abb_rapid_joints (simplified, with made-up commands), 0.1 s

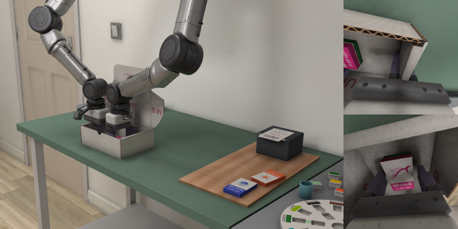R joints -23 10 -79 78 -23 -65 -3, -107 16 831, 0 0 -100, -100 -2 0, 74. L joints -39 26 -54 89 -24 -50 74, -110 152 823, 0 0 -100, -2 100 0, 9. Torso joints 653. Base. Camera -997 -1097 1339, 69 67 -28, 70 -72 1
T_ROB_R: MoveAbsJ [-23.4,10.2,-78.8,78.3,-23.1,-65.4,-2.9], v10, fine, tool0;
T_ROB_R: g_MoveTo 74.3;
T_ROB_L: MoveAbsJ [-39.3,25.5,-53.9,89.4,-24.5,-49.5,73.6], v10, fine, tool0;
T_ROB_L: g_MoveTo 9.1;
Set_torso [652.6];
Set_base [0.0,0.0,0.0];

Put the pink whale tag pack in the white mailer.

T_ROB_R: MoveAbsJ [-23.4,10.3,-78.7,78.5,-23.0,-65.6,-3.0], v10, fine, tool0;
T_ROB_L: MoveAbsJ [-38.8,25.2,-54.0,88.6,-24.4,-49.1,73.5], v40, fine, tool0;
T_ROB_L: g_MoveTo 7.1;
Set_base [0.0,-0.2,0.0];
